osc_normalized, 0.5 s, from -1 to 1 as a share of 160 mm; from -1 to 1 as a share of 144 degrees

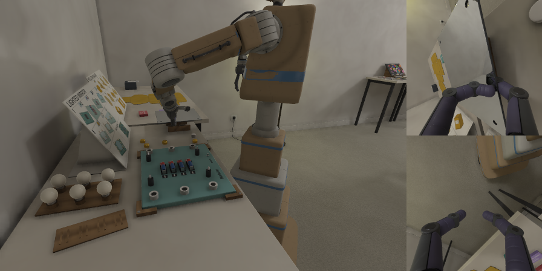R 238 -386 170, 0 0 -100, 31 95 0, 29, tips 0 -23 146, 0 23 147. L 445 81 81, 29 -71 -64, -24 59 -77, 0, tips 0 20 141, 0 21 111. Base. Camera -105 970 425, 37 -84 -39, -91 -41 1

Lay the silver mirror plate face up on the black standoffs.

[-0.002, 0.005, 0.003, 0.000, 0.000, 0.000, 0.53, 0.000, 0.000, 0.000, 0.000, 0.000, 0.000, -0.297, 0.511, 0.102, 0.000, -0.001, 0.002, 1.00, 0.000, 0.000, 0.000, 0.000, 0.000, 0.000, 0.000, 0.000, 0.000]
